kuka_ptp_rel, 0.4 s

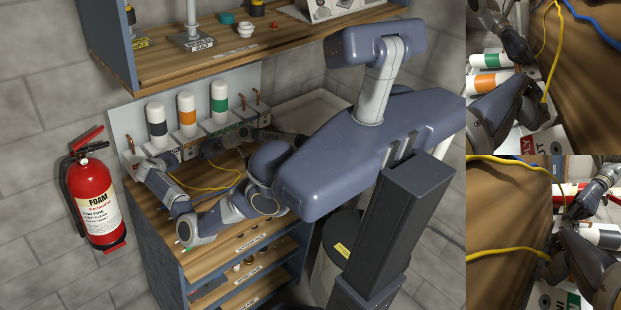R joints 0 45 -41 42 65 -30 -107, 685 37 48, 73 3 -68, -4 100 0, 2, tips 19 33 107, 18 56 108, 6 45 62, -10 43 56, -22 42 51. L joints 32 44 -39 49 78 -55 -130, 681 219 72, 73 -1 -69, 2 100 0, 3, tips 17 -34 107, 18 -57 108, 6 -46 62, -10 -44 56, -22 -42 51. Torso joints 717. Base. Camera -330 622 1040, 62 -45 -65, -58 -82 1

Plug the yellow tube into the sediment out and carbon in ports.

R: PTP_REL {A1 -0.09, A2 0.48, A3 0.09, A4 -0.17, A5 -0.05, A6 -0.29, A7 0.23}
R: GRIP(0.0)
R: SET_thumb({thumb_x -1.0, thumb_y 0.0, thumb_z -0.5})
L: GRIP(0.0)
